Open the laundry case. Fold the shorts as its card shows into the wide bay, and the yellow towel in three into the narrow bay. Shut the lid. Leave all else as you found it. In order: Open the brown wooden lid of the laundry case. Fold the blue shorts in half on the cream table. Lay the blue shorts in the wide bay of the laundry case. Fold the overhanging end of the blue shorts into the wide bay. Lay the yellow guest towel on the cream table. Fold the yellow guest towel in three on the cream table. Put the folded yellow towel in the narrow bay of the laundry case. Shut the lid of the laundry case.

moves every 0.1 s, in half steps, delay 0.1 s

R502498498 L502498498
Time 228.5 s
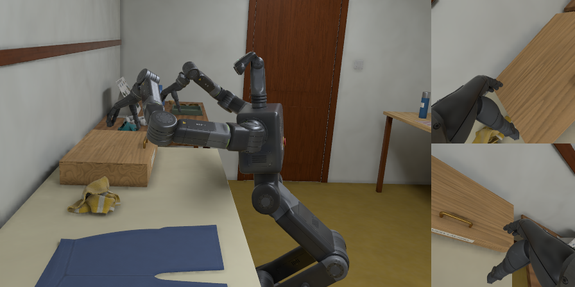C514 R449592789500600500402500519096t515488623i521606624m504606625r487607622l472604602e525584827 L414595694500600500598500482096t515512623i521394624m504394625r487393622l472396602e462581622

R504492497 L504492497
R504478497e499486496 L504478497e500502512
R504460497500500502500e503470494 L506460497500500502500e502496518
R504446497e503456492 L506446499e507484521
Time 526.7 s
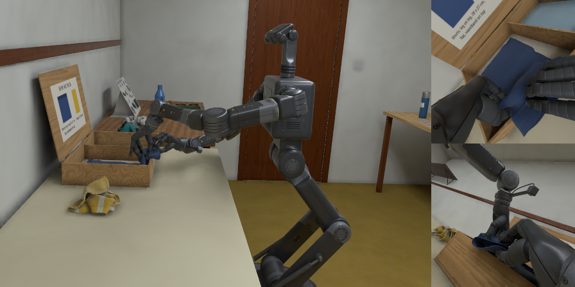C514 R442627720435541436471409472004t515534625i521553626m504552627r488552622l472551610e528619819 L432629705514599498597486483004t517469624i523450625m504450626r488450621l472410609e509579649

Rt501519494i499489496m501494497r500495500
Rt504535484i498480491m501489493
Rt506546474i497473486m502486491
hold
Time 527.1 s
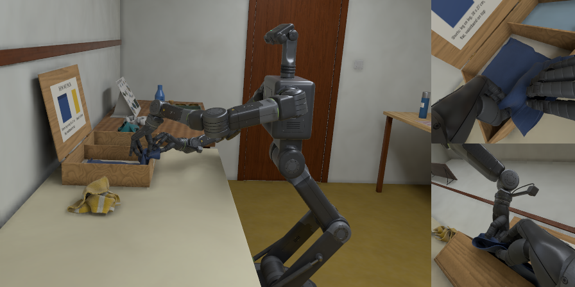C514 R442626720435541436471409472000t515536625i520552626m502550626r488547622l473549610e528619819 L432629705514599498597486483004t517469624i523450625m504450626r488450621l472410609e509579649

hold
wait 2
L502496502t500485496i497509497m500503498r500498500l500502501
Lt499493498i498498499m500494499r500495500l500506501
Lt498503500i499486501m500487500r499483502l501515501
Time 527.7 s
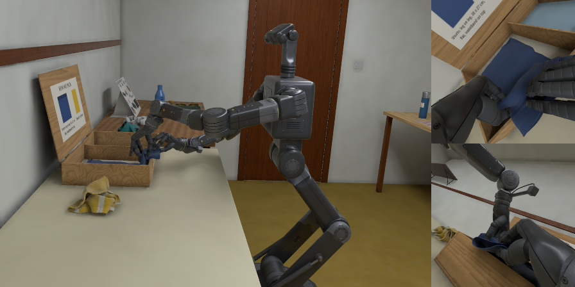C514 R442626720435541436471409472000t515537625i521552626m503550626r488547622l473549610e528619819 L432628706514599498597486483006t516469624i522449626m504448626r488448621l472412610e509578649

L502496500t499507500i499482500m500484500r499487501l502515500
L500494500t499509501i499483499m500485500r500490500l500510499
Lt500505501m500492500r500495500
L502496500498498500500t500502500i500498499r500495500l499502499
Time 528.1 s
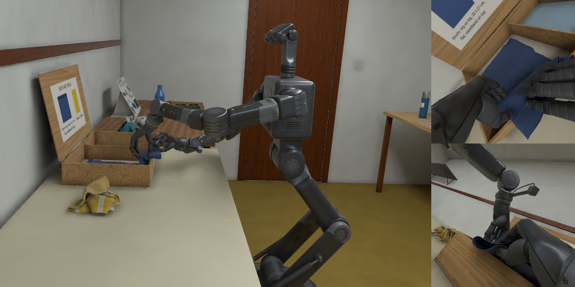C514 R442627720435541436471409472000t515537625i521552626m503550626r488547622l473549610e528619819 L432628706514599498597486483031t515476625i521429625m504430625r487434621l472428609e509578650

Li500501500r500496500
L502498500500500500500m500501500
L502498500
Li500501500
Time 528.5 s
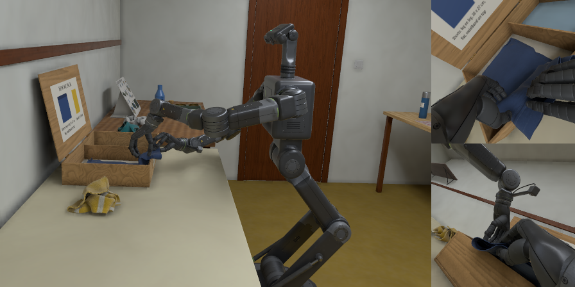C514 R442627720435541436471409472000t515537625i521552626m503550626r488547622l473549610e528619819 L432628706514599497598486483030t515476624i521430625m504431625r487430621l472429609e508578650

hold
L504494499500500502500t500503500i500498500m500497500r500497500l500497500
L505466493502502512500t500508500i500492500m500491500r500491500l500491500
L510434485505506522500t500513500i500486500m500486500r500487500l501487501
L515428480508506527500t500512500i500488500m500488500r500488500l501491501
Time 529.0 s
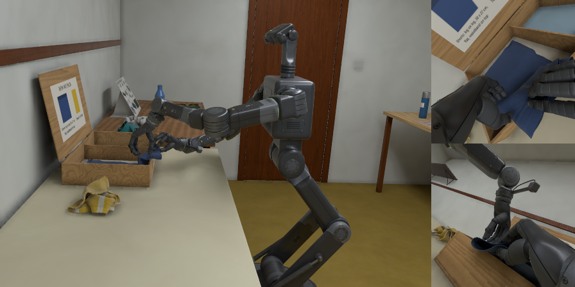C514 R442627720435541436471409472000t515537624i521552626m503550626r488547622l473549610e528619819 L432622704506600498598493481045t515483624i521423625m504423626r487422622l472420609e510577645

L524444483508506529500r500493500l501496500
L532468486508506529500l500497499
L536482485508506531500
R502498500 L536490485508504531500
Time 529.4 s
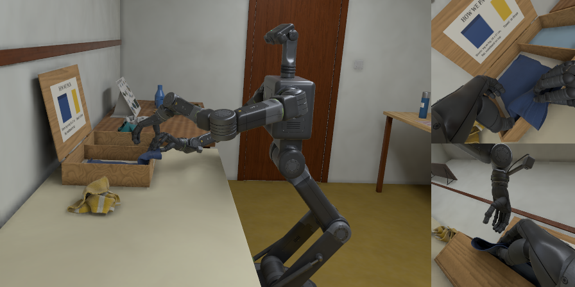C514 R442626720435541436471409472000t515538624i521553626m503550626r488547622l473549610e528619819 L437614701485599504596516478060t515491624i521416625m504416625r487415622l473414609e518579632

L537490487508504531500l500499500
L539490487508504529500e544518454
L539490487508504529500
L537492489508504531500
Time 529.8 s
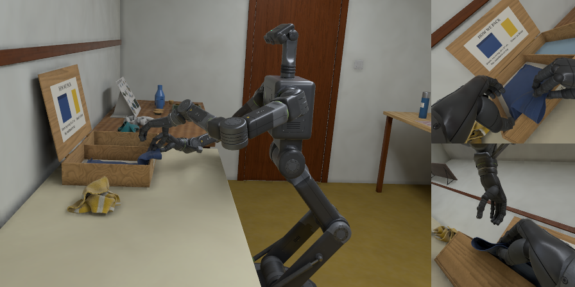C514 R443626720435541436471409472000t515538624i521553626m503550626r488547622l473549610e528619819 L444612698463592510589538477060t515491624i521416625m504416625r487415622l472413609e527583622

L535496489508504531500
L533508493508502531500
L532522500508502531500
L531532506508502531500
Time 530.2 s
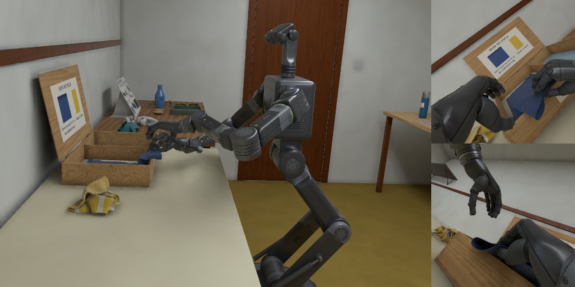C514 R443627720435541436471409472000t515538624i521553626m503550626r488547622l473549610e528619819 L450613697444581516578558478060t515491624i521416625m504416625r487415622l472413609e538593616

L529532506510502531500
L529532506510502531500
L529530504508502531500e558564508
L529530504508502531500e561564516
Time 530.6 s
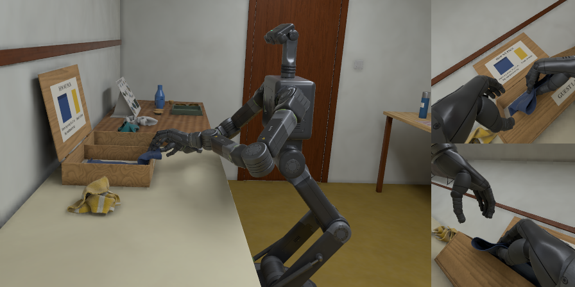C514 R442627720435541436471409472000t515538624i521553626m503550626r488547622l473549610e528619819 L455619698428566522563575481060t515491624i521416625m504416625r487415622l472413609e550606617

L529530504511502533500e562566524
L529534506511502533500
L527532506508502531500
L519520504505500520500
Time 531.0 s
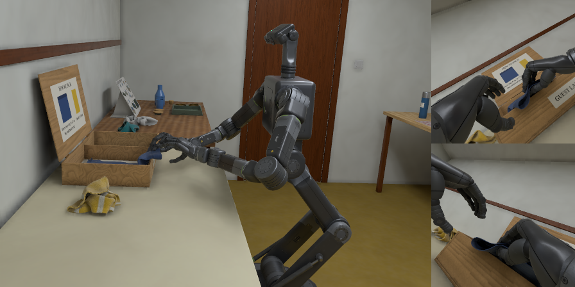C514 R443626720435541436471409472000t515538624i521553626m503550626r488547622l473549610e528619819 L460625699416547527545588486060t515491624i521416625m504416625r487415622l472413609e562619623

L508508503
hold
hold
hold
hold
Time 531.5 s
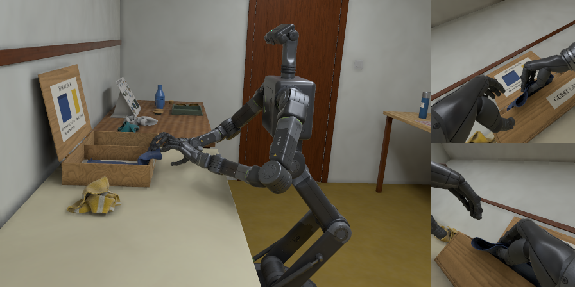C514 R443626720435541436471409472000t515538624i521553626m503550626r488547622l473549610e528619819 L461627700414544528542590487060t515491624i521416625m504416625r487415622l472413609e564621624

hold
hold
L502496502
hold
L500498502
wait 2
L493502507500500502500t500497500i500501500m500501500r500502500l500502500
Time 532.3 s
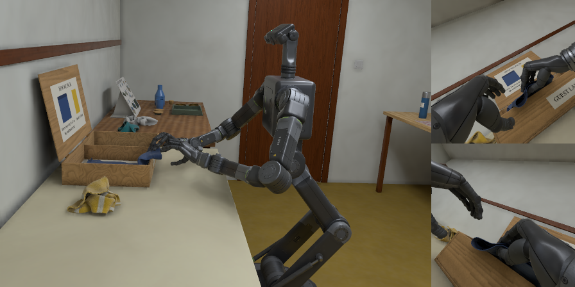C514 R443626720435541436471409472000t515538624i521553626m503550626r488547622l473549610e528619819 L461626700414544527542590487060t515491624i521416625m504416625r487415622l472413609e564621624

L484508514t501491500i500504500m500502500
L478512517500500502500t500496500i500502500m500501500
L476510517t500501500m500501500
L476510515500500502500
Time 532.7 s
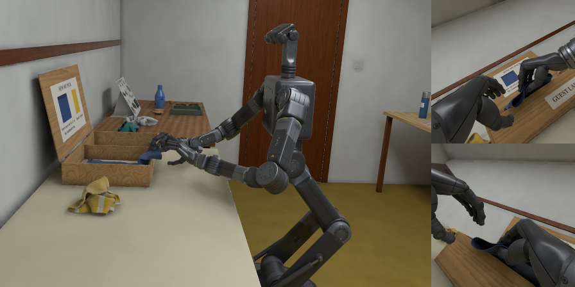C514 R443626720435541436471409472000t515538624i521553626m503550626r488547622l473549610e528619819 L457629703414543528541590487053t515486624i521418625m504417625r487417622l472415609e561623628

L478510515
L476506515500500502500
L474502514
L473500512500502502500
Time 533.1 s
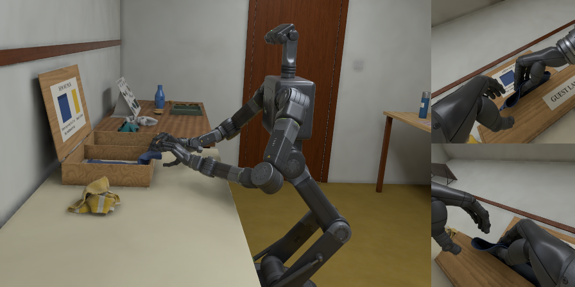C514 R443626720435541436471409472000t515538624i521553626m503550626r488547622l473549610e528619819 L451630706413542528540591487056t515489624i521418625m504417625r487417622l472415609e557625633

L473500512
L473498512500500502500
L475498511
L485498506
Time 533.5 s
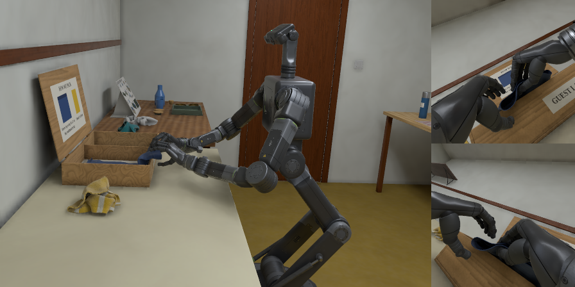C514 R442627720435541436471409472000t515538624i521553626m503550626r488547622l473549610e528619819 L445631708413541528539591487056t515489624i521418625m504417625r487417622l472415609e552625637

hold
L502498500
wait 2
L502496500t500495500i500505500m500505500r500505500l500506500
hold
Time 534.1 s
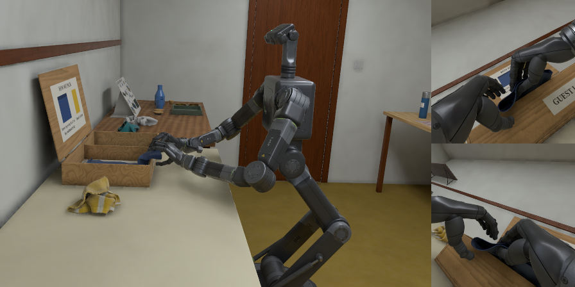C514 R443627720435541436471409472000t515538624i521553626m503550626r488547622l473549610e528619819 L445630708413541528539591487054t515488624i521419625m504418626r487418622l472416609e552625637

L502494500t500495500i500505500m500505500r500505500l500506500
L502494500t500496500i500505500m500505500r500505500l500506500
L502494500t500496500i500505500m500505500r500505500l500506500
L502494500i500505500m500505500r500505500l500506500
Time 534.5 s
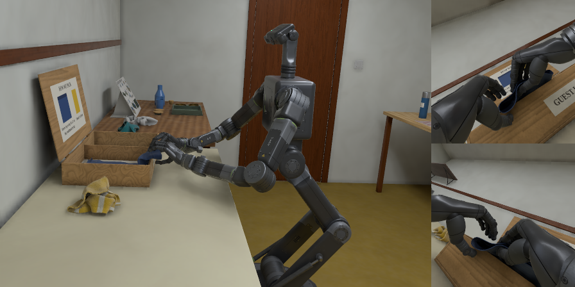C514 R442627720435541436471409472000t515538624i521553626m503550626r488547622l473549610e528619819 L445630708413541528539591487041t515482624i521426625m504425626r487425622l472425609e552625637

L500492500t500496500i500505500m500506500r500505500l500505500
Lt500496500i500504500m500506500r500505500l500505500
L502494500t500496500i500504500m500506500r500505500l500505500
L502494502t500496500i500504500m500506500r500505500l500505500
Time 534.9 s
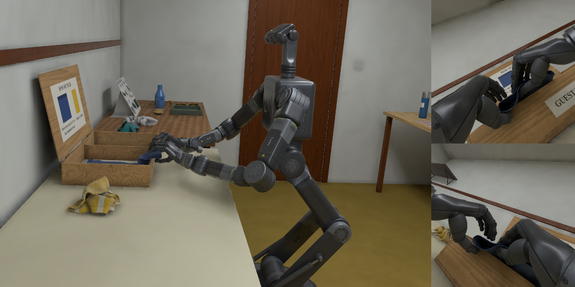C514 R442627720435541436471409472000t515538624i521553626m503550626r488547622l473549610e528619819 L444629708413541528539591487031t515478624i521432625m504432626r487431622l472431609e552625637

L502494500t500496500i500504500m500506500r500505500l500505500
L502492500t500496500i500504500m500506500r500505500l500505500
Lt500495500i500505500m500506500r500505500l500505500
L500494500t500495500i500505500m500506500r500505500l501505500
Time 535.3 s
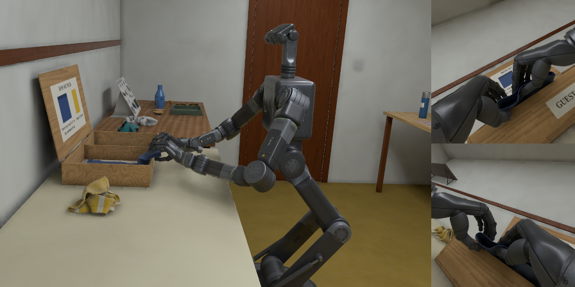C514 R442627720435541436471409472000t515538624i521553626m503550626r488547622l473549610e528619819 L444628708413541528539591487020t515473624i521437625m504440626r487437622l472438609e552625637

L500494500t500495500i500505500m500506500r500505500l501505500
Lt500495500i500505500m500506500r500505500l500505500
Lt500495500i500505500m500506499r500505500l500505500
L502496500t500495500i500505500m500506499r500505500l500505500
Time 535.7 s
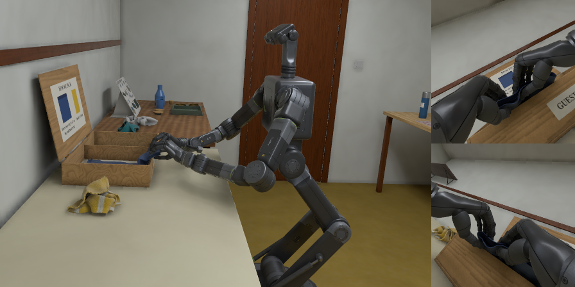C514 R442627720435541436471409472000t515538624i521553626m503550626r488547622l473549610e528619819 L444628708413541528539591487008t515468624i521443625m504447626r487443622l472444609e552625637

Lt500495500i500505500m500506500r500505500l500505500
Lt500494500i500506500m500506500r500505500l500505500
Lt500492499i500506499r500506500l500504500
Lt500496499i500507498r500505500
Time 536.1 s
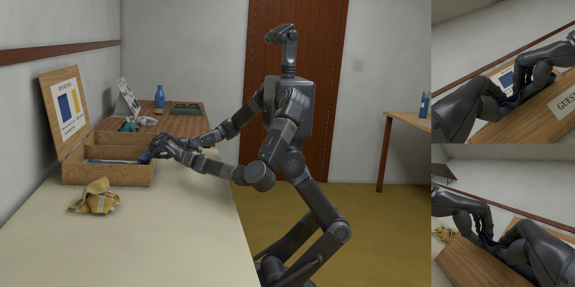C514 R442627720435541436471409472000t515538624i521553626m503550626r488547622l473549610e528619819 L444627708413541528539591487004t515467626i521447626m503450627r487450622l472450609e552625637

Lt502479493i499511496m501508496
Lt504463484i498518492m502512493
Lt506452473i497525487m502515490
Lt506453474
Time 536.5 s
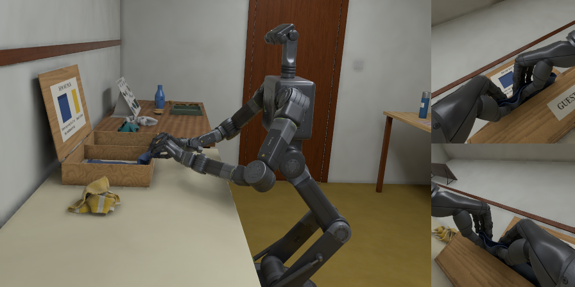C514 R442627720435541436471409472000t515538624i521553626m503550626r488547622l473549610e528619819 L444627708413541528539591487001t516466625i522449626m507449627r487453622l472451609e552625637

hold
Lm501516491
Rt505538480i498476489m502490494r500502500l499502500
R502498502t502517492i499496497m501503497r499512501l496512501
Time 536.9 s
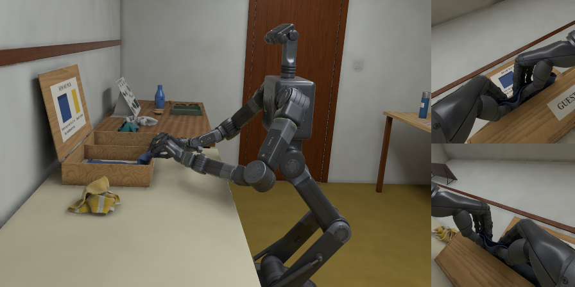C514 R442627720435541436471409472000t515538624i521553626m503550626r488547622l473549610e528619819 L444627708413541528539591487001t515465625i522449626m503449627r487453622l472451609e552625637

Rt500491500i500513500m501516500r499522501l498520501
R502500502t500482500i500519499m501518500r499526501l500520500
Rt500478501i500519498m502517500r501515499
R502500502500500502500t500486500i500512499m501511500r501507499l501507499
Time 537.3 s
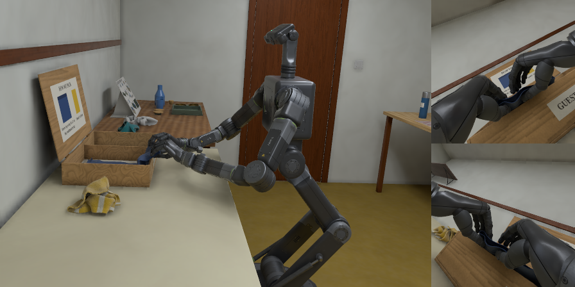C514 R443627720435541436471409472031t515524624i521570625m504569626r487573623l471571610e528619819 L444627708413541528539591487001t515465625i522449626m503449627r487453622l472451609e552625637

Rt500496500i500504500m500505500r501501499l501505499
R503498504
R502498502i500499500
Rt500501500
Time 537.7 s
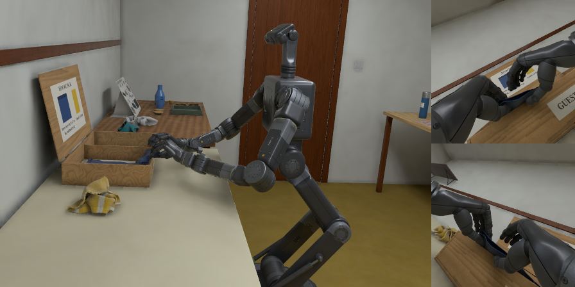C514 R443627720434540436471408472039t515520624i521574625m504574625r488574622l472575609e528619819 L444627708413541528539591487001t515465625i522449626m503449627r487453622l472451609e552625637

hold
hold
R501498510500506500500
R501500522500512500500
R503500526500514500500
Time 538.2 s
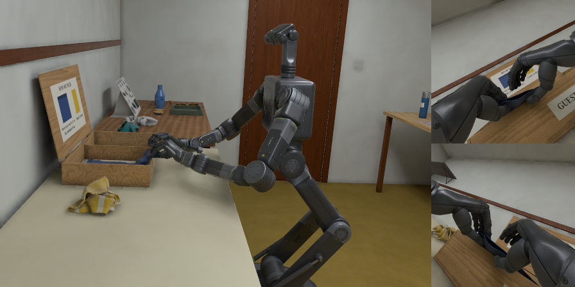C514 R442627722432540439470409473039t515520624i521574625m504574625r488574622l472576609e530621819 L444627708413541528539591487001t515465625i522449626m503449627r487453622l472451609e552625637

R502500526500512500500
R502500526500512500500e535526493
R500500528500514500500e537526491
R502502528500514500500e535524491
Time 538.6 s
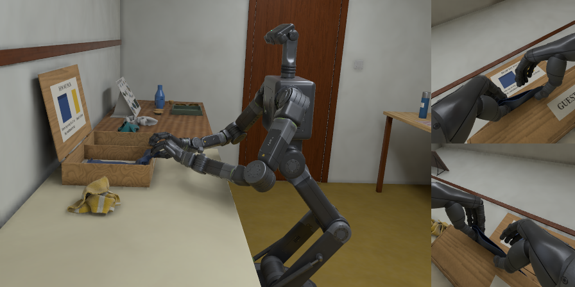C514 R442628728427541446467409475039t515520624i521574625m504574625r488574622l472576609e537626818 L444627708413541528539591487001t515465625i522449626m503449627r487453622l472451609e552625637

R500500528500514500500
R500500532500512500500
R499498534500512500500
R499498534500512500500
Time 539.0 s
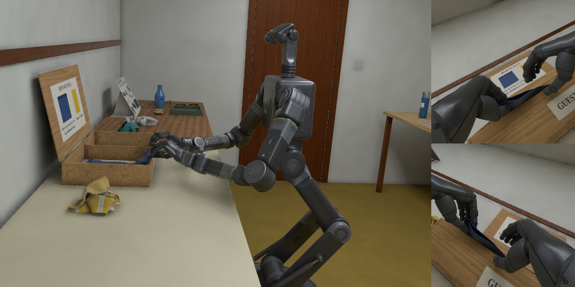C514 R441628735422541452465409478039t515520624i521574625m504574625r488574622l472576609e543630818 L444627708413541528539591487001t515465625i522449626m503449627r487453622l472451609e552625637

R499498534500512500500
R499498534500512500500
R498496533500512500500
R499498520
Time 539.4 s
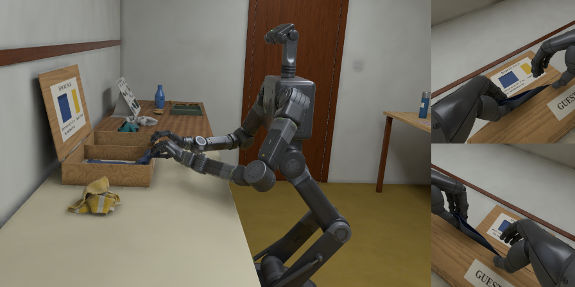C514 R441628742419541459463409481039t515520624i521574625m504574625r488574622l472576609e548632818 L444627708413541528539591487001t515465625i522449626m503449627r487453622l472451609e552625637

hold
hold
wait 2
R504498497t500497500i500503500m500503500r500503500l500504500 L504494501506502499500
R506498497t500491500i500509500m500509500r500509500l501506500 L506490503510504497500
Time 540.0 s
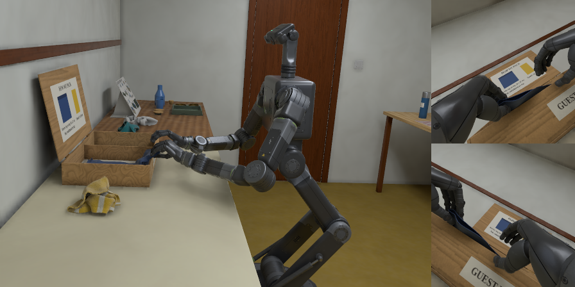C514 R440628743418541460463409482039t515520624i521574625m504574625r488574622l472576609e548632818 L444627708413541528539591488001t515465625i522449626m503449627r487453622l472451609e552625637

R506496497m500508500l501506500 L508486501512504496500
R506496497l500505500 L508486501512504496500
R505496495l500504500 L508488503512504496500
R505498495498500502500 L508488503512506496500
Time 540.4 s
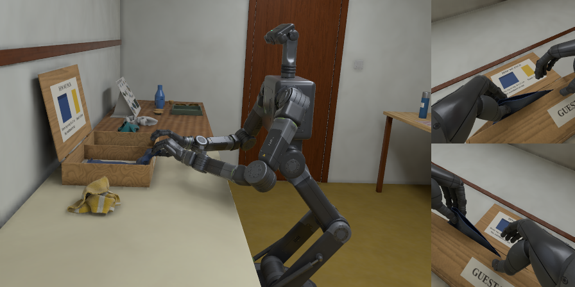C514 R441628743418541460463409482055t515512624i521582625m504582626r488583622l473583609e549632817 L446625709415540534541591494001t515465625i522449626m503449627r487453622l472451609e552625636

R503496496l500501500 L508486501512506496500
R504498497 L510486501511506494500
R506496497 L517492504508508497500
R506498497 L523496503504510497500
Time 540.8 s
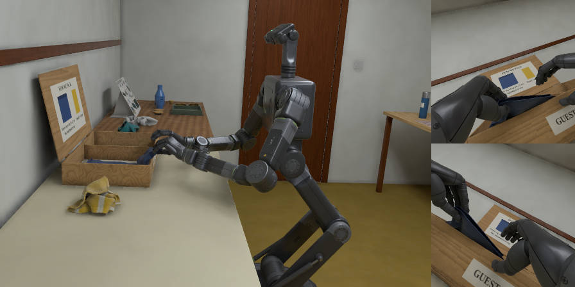C514 R442628742418540460464408483056t515511624i521582625m504582626r488583622l473585609e549633817 L448623709418540541544590500001t515465625i522449626m503449627r487453622l472451609e554624634

R505498495 L525498503504512497500
R503498496 L525498503504514499500
R503498496 L527498504504514499500
R504498497 L525498505502512498500
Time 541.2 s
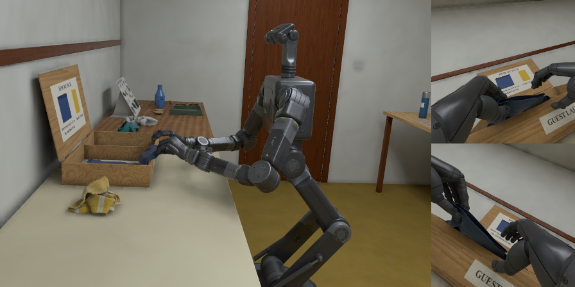C514 R443627741418540460464408483056t515511624i521582625m504582626r488583622l473585609e550633816 L452623710422539549544590498001t515465625i522449626m503449627r487453622l472451609e556623631

R504498497 L517498504502508498500
hold
hold
hold
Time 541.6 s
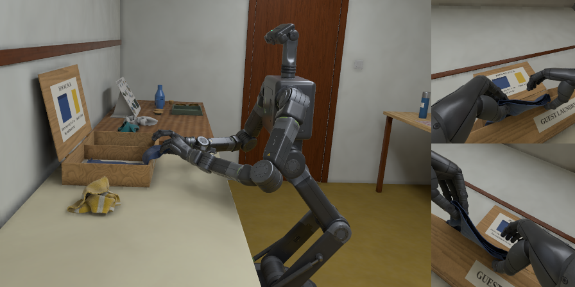C514 R443627740418540460464408483056t515511624i521582625m504582626r488583622l473585609e550633816 L455623711425540553545589497001t515465625i522449626m503449627r487453622l472451609e557622629

hold
L502498500
R500500502
hold
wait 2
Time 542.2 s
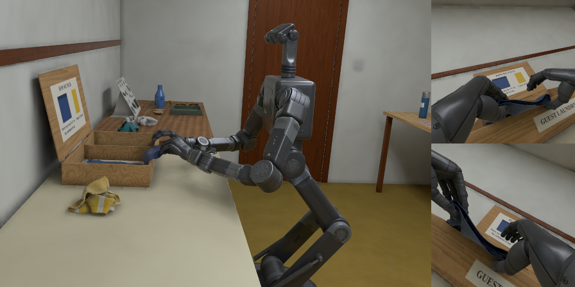C514 R443628741418540460464408483056t515511624i521582625m504582626r488583622l473585609e550633816 L455623711425540553545589497001t515465625i522449626m503449627r487453622l472451609e557622629

hold
R500498500500494500500t500506500i500495500m500495500r500495500l500495500
R498498500502488500500
R496498503502486500500i500495500m500495500r500495500l500495500
R496498503500484500500t500504500i500495500m500494500r500495500l500495500
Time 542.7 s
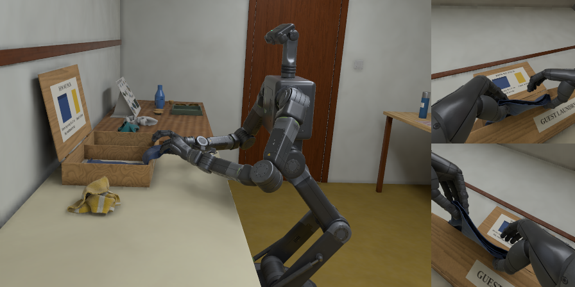C514 R443628740421541455465409479046t515516624i521578625m504578626r488578622l473580609e546630820 L455623711425540553545589497001t515465625i522449626m503449627r487453622l472451609e557622629

R496496503500484500500t500504500m500494500r500495500l500495500
R496496503500486500500i500496500m500494500r500495500l500495500
R498498500500486500500t500504500i500496500m500494500r500495500l500495500
R498498502500486500500t500504500i500496500m500494500r500495500l500495500
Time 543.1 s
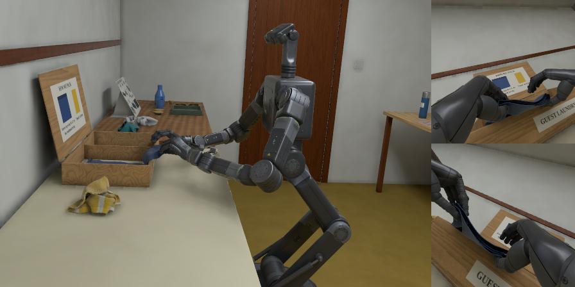C514 R442627740426540447467409476036t515520624i521573625m504570626r488572622l472574609e539622827 L455623711425540553545589497001t515465625i522449626m503449627r487453622l472451609e557622629

R498498502t500504500i500496500m500494499r500495500l500495500
R500498502500496498500t500504500i500496500m500494499r500495500l500495500
Rt499504500i500496500m500495500r500495500l500495500
Rt499504500i500496500m500496500r500495500l500495500
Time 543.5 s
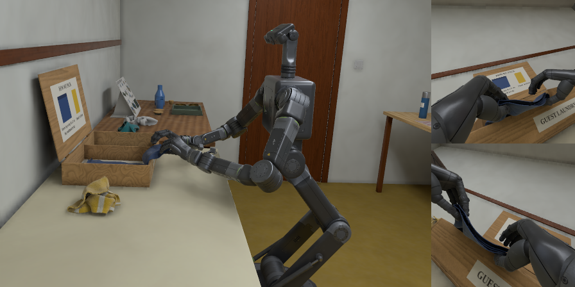C514 R442628741428541444468409475025t515525624i521567625m504563625r488566622l472567609e536619830 L455623711425540553545589497001t515465625i522449626m503449627r487453622l472451609e557622629

Rt500504500i500496500m500496500r500495500l500495500
Rt500505500i500496500m500495500r500495500l500495500
Rt500505500i500496500m500495500r500495500l500495500
Rt500505500i500496500m500495500r500495500l500495500
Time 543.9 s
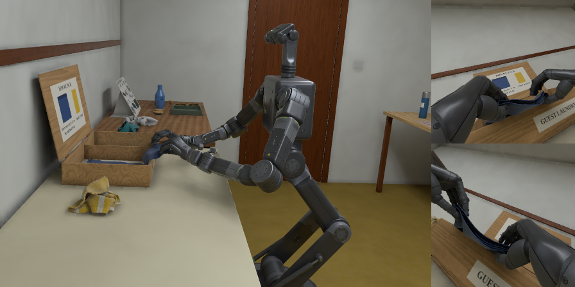C514 R442627741428541444468409475015t515530624i521563625m504557625r488559622l472561609e536619830 L455623711425540553545589497001t515465625i522449626m503449627r487453622l472451609e557622629

Rt500505500i500496500m500495500r500495500l500495500
Rt500505500i500496500m500495500r500495500l500494500
Rt500505500i500496500m500495500r500495500l500494500
Rt500506500i500495500m500495500r500494500l501494500
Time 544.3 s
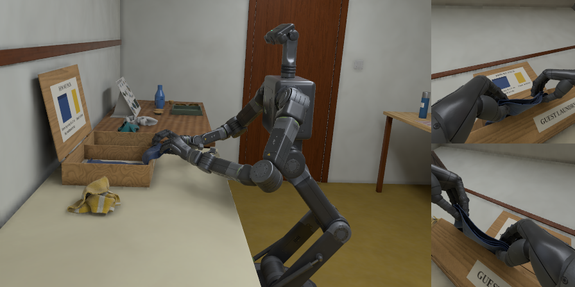C514 R442627741428541444468409475006t515534625i521558625m504552626r488553622l472554609e536619830 L455623711425540553545589497001t515465625i522449626m503449627r487453622l472451609e557622629

Rt500506499i500495500m500494499r500494500l501495500
Rt500508499i500495500
Rt500504499i500494500
Ri500493499m501497499
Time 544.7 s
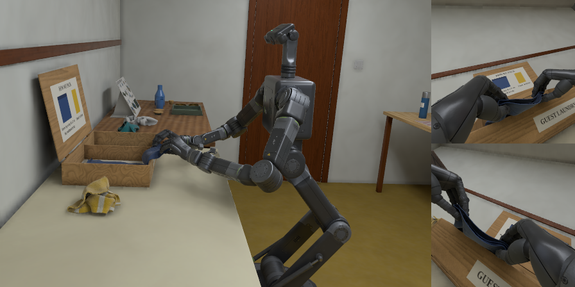C514 R442627741428541444468409475003t515534626i521555626m503551627r488548622l473549609e536619830 L455623711425540553545589497001t515465625i522449626m503449627r487453622l472451609e557622629

Ri500492498
Rt502523493i499490496m501493497
Rt504538483i498483492m501488494
Rt507549473i498477487m502485491
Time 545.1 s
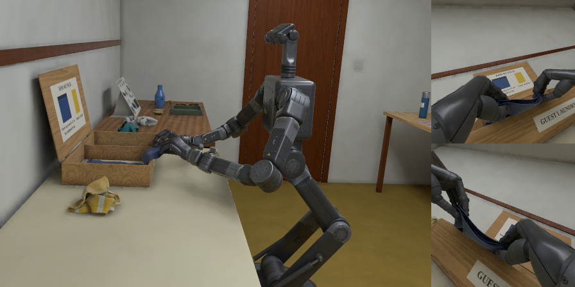C514 R442627741428541444468409475001t515535626i522552626m503550627r488547622l473549609e536619830 L455623711425540553545589497001t515465625i522449626m503449627r487453622l472451609e557622629

hold
hold
Ri497473487
hold
hold
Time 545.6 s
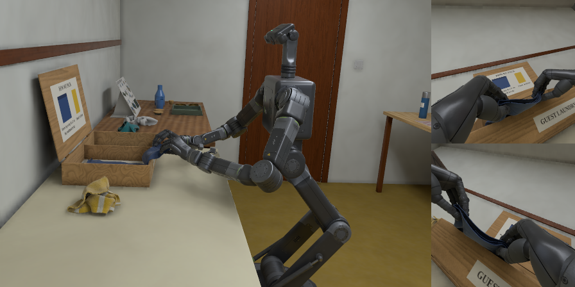C514 R442627741428541444468409475000t516538625i521555627m502550626r488547622l473549609e536619830 L455623711425540553545589497001t515465625i522449626m503449627r487453622l472451609e557622629

Rt505545474i497472486e491490505
Re483482510
R498494500499504496500 L498494498497498496500e496496499
R498488498500508486500e517520490 L492488499496492488500e490492497
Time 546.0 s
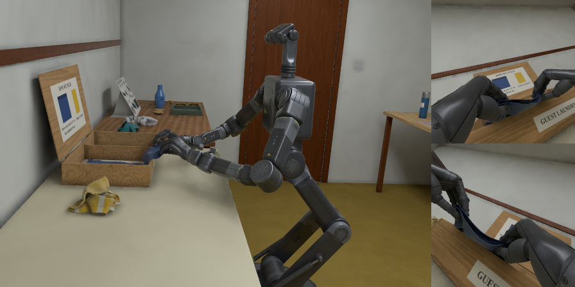C514 R442627741428541444467409475000t516538625i522554627m502550626r488547622l473549609e535617831 L455623711425540552545589497001t515465625i522449626m503449627r487453622l472451609e557622629

R500482498499510480500e524528483 L490482499496490484500e481484493
R502482498497510480500e509512493 L492484499494490483500e472474486
R500482498498510482500e485484508 L492484497494490483500
R498484498499512480500e466460521 L490488497493490481500
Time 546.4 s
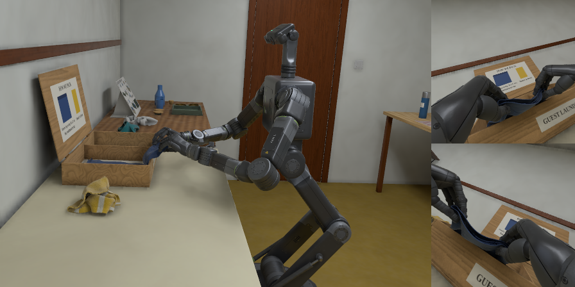C514 R441625740430550448454414479000t516538625i522554627m502550626r488547622l473549609e536619830 L453620710426550546555584497001t514465625i522449626m503449627r487453622l472451609e551617627

R496482501499512478500 L488486498493490479500
R498484500499512476500 L488484498493488479500
R498484498499512476500 L488484498493488479500
R500482498498514474500 L488484498495490476500
